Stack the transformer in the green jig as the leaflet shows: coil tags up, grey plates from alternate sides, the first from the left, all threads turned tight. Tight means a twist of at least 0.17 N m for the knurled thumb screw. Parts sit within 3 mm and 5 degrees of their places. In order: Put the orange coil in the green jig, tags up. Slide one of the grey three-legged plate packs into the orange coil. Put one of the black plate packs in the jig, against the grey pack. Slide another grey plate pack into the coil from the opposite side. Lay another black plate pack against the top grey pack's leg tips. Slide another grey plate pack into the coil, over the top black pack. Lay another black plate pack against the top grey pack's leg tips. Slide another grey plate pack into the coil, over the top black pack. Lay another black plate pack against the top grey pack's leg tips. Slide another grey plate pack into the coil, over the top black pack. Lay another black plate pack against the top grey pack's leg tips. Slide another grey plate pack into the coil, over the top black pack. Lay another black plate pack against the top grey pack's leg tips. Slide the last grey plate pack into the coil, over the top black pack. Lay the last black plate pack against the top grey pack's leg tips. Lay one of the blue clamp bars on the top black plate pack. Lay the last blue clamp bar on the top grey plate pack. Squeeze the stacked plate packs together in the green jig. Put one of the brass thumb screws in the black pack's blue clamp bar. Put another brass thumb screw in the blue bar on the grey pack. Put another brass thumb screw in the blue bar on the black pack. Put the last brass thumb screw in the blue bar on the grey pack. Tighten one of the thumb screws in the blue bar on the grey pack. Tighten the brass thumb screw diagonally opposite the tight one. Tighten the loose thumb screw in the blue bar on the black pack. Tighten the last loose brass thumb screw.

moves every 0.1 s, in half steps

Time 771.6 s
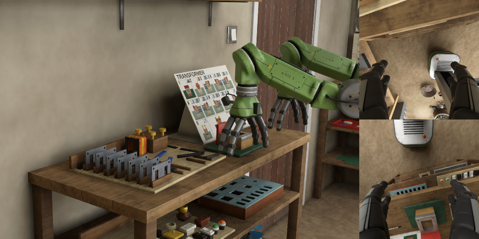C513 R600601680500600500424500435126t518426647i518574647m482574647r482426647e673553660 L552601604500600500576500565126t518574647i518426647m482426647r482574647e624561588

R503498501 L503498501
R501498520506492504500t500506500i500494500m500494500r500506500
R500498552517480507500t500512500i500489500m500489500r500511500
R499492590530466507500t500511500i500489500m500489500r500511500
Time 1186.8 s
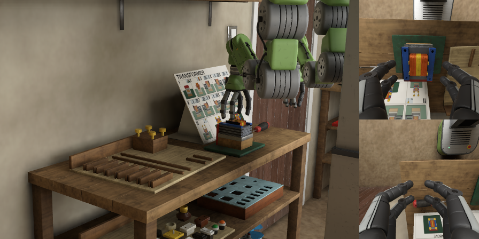C513 R625602775500600500441500419022t518481647i518519647m482519647r482481646e629561701 L558601716500600500441500420097t519556646i518444647m482443646r482556646e567554641

hold
hold
hold
L501504497
L501510497
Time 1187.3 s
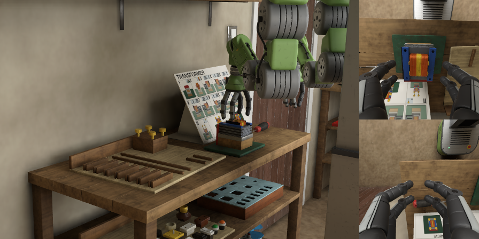C513 R625602775500600500441500419022t518481647i518519647m482519647r482481646e629561701 L558602716500600500441500420097t519556646i518444647m482443646r482556646e567554641

L501518497
L503526496
L501532497
L502536499500500500500
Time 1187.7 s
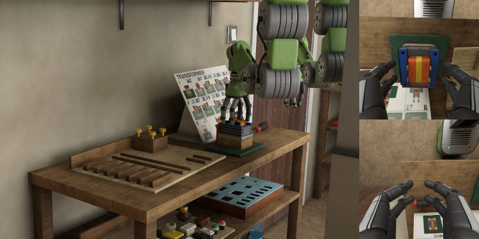C513 R625602775500600500441500419022t518481647i518519647m482519647r482481646e629561701 L558607716500600500441500420097t519556646i518444647m482443646r482556646e567557640

L502536499
L501532497
L500526496
L500520496
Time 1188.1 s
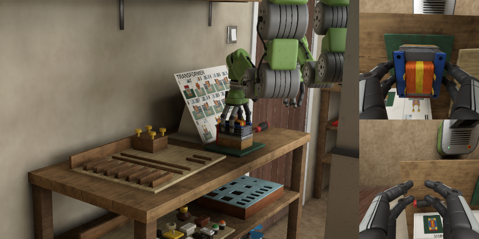C513 R625602775500600500441500419022t518481647i518519647m482519647r482481646e629561701 L558615716500600500440499420097t519556646i518444647m482443646r482556646e567561640

L501514497
L501508497
hold
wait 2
Lt500495500i500505500m500506500r500494500
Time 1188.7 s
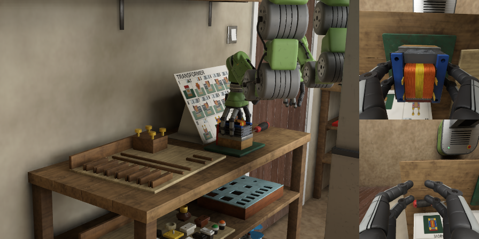C513 R625602775500600500441500419022t518481647i518519647m482519647r482481646e629561701 L558617716500600500441500420097t519556646i518444647m482443646r482556646e567562640

Lt500489500i500511500m500512500r500488500
Lt500489500i500512500m500512500r500488500
Li500505500m500505500r500494500
Lt500507500r500499500
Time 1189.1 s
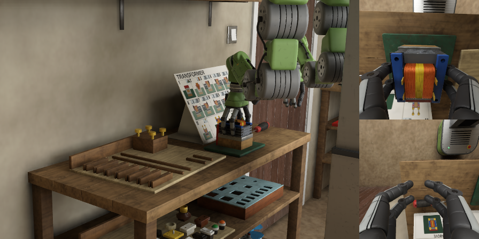C513 R625602775500600500441500419022t518481647i518519647m482519647r482481646e629561701 L558617716500600500441500420078t519547646i518453647m482453646r482547646e567562640

Lt500501501i500510500m500510500r500490500
Lt500492500i500520498m500520498r500480498
Lt500484499i500526496m500527496r500473496
hold
Lr500472497
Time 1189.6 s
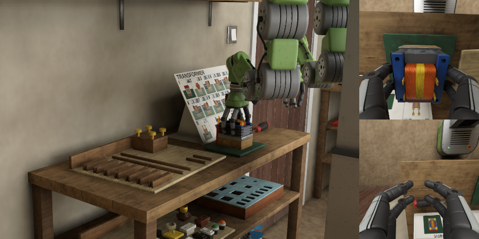C513 R625602775500600500441500419022t518481647i518519647m482519647r482481646e629561701 L558617717500600500441500420074t519546647i518456646m482456646r482546646e567562640

hold
Lt500489500
Li500524497r500473496
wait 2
Lt500491500i500519498m500520498r500478498
Lt500497500i500507500m500508500r500492500
Lt500501500i500499500m500499500r500501500
Lt500501500i500499500m500499500r500501500
Lt500502500i500499500m500499500r500502500
Lt500503500i500499500m500499500r500502500
Lt500505500i500495500m500495500r500505500
Lt500503500i500493500m500493500
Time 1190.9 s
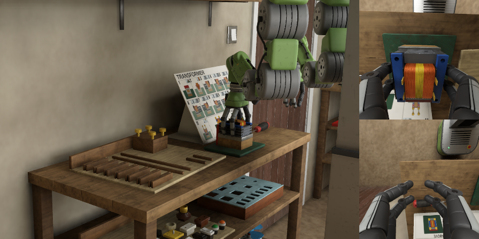C513 R625602775500600500441500419022t518481647i518519647m482519647r482481646e629561701 L558617716500600500441500420083t519551647i518452647m482452646r482550647e567562640

Li500495500m500495500
Li500498500m500498500
hold
L501496497
L499492498
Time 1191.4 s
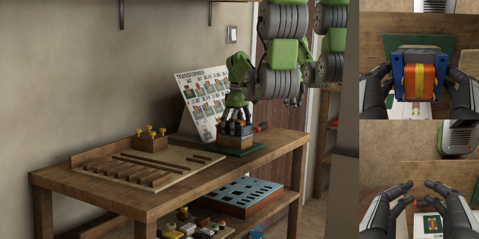C513 R625602775500600500441500419022t518481647i518519647m482519647r482481646e629561701 L558617716500600500441500420089t519552647i518447647m482447647r482552647e567562640

L498490496
L500488496
L500488496
L501488497499500498500
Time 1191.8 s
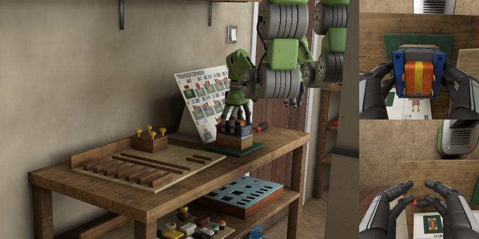C513 R625602775500600500441500419022t518481647i518519647m482519647r482481646e629561701 L558615716500600500440500420089t519552647i518447647m482447647r482552647e567561640

hold
hold
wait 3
Lt500495500i500505500m500505500r500495500
hold
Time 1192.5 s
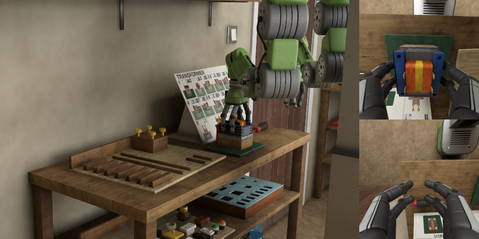C513 R625602775500600500441500419022t518481647i518519647m482519647r482481646e629561701 L558614716500600499441500420087t519551647i518448647m482448646r482551647e567560640

Li500505500m500505500r500495500
Li500505500m500505500r500495500
Li500505500m500505500r500495500
Lt500498500i500499500m500501500r500499500
Lt500497500i500499500
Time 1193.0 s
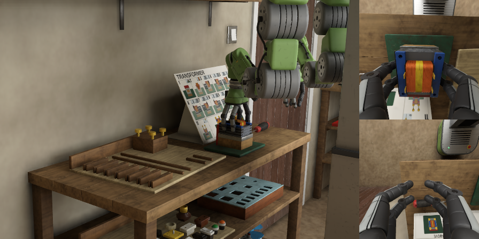C513 R625602775500600500441500419022t518481647i518519647m482519647r482481646e629561701 L558614716500600499440500420079t519546647i518452647m482452646r482547647e567560640

Lt500497500
Lt500496500i500509500m500510500r500491500
Lt500490499i500519499m500520499r500482499
Lt500484498i500528496m500529496r500474496
Lt500484498i500526496m500527496
Li500525497r500474496
L498498496i500524497
hold
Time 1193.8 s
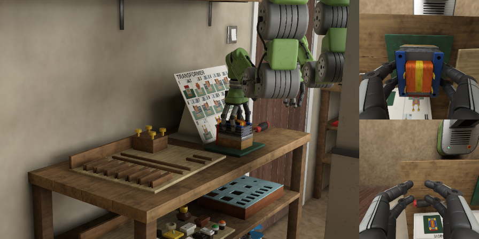C513 R625602775500600500441500419022t518481647i518519647m482519647r482481646e629561701 L558614716501600499440500420074t519545647i518455647m482455647r482545647e567560640

hold
Lt500491499i500514499m500514499r500486499
Lt500499500i500501500m500501500r500499500
Lt500501500i500499500m500499500r500501500
Lt500502500i500499500m500499500r500501500
Lt500502500i500499500m500499500r500502500
Lt500503500i500498500m500498500r500503500
Lt500505500i500495500m500495500r500506500
hold
